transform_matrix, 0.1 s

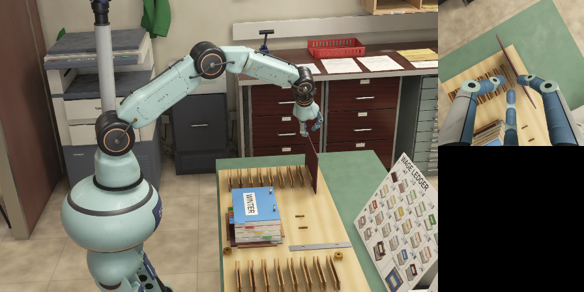R 665 253 244, 16 40 -90, 53 -81 -26, 25, tips 0 -20 146, 18 10 147, -17 10 147. Base. Camera 309 -1528 1058, 1 90 -44, 100 -4 -5
matrix: 0.832 0.530 0.165 0.665 0.436 -0.808 0.397 0.253 0.343 -0.258 -0.903 0.244; gripper: 0.025; thumb: 0.000 -0.020 0.146; index: 0.018 0.010 0.147; middle: -0.017 0.010 0.147
base: 0.000 0.000 0.000

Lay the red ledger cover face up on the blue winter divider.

matrix: 0.856 0.512 0.076 0.675 0.409 -0.759 0.507 0.264 0.317 -0.403 -0.859 0.237; index: 0.017 0.010 0.147
